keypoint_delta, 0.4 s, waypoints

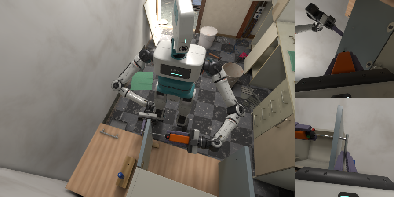R -81 928 355, -17 -27 -95, -98 0 17, 11. L 68 861 312, -98 0 21, -18 50 -85, 42. Base. Camera 1187, -5 83 56, 100 6 0

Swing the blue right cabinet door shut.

R512500501502504500523504494 L487501506502494513500504496 B500500500
